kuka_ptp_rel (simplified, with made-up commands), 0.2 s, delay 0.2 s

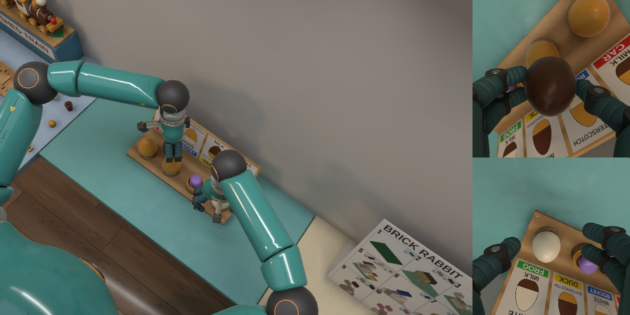R joints 148 70 -97 106 120 -88 -55, 467 -148 148, 0 0 -100, -49 87 0, 59, tips 0 -39 145, 12 38 147, -12 38 146. L joints 138 49 -85 84 -67 93 109, 531 51 134, -1 1 -100, 71 70 0, 43, tips 0 31 145, 12 -30 146, -12 -30 147. Torso joints 358. Base. Camera 102 -298 1216, 42 16 -89, 58 -80 13

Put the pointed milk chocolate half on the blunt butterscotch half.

R: PTP_REL {A1 0.02, A2 4.84, A3 0.55, A4 3.26, A5 -0.30, A6 -1.40, A7 -0.98}
R: GRIP(59.7)
L: PTP_REL {A1 -0.58, A2 -5.43, A3 -0.34, A4 -3.16, A5 -0.79, A6 -1.53, A7 1.76}
L: GRIP(28.9)
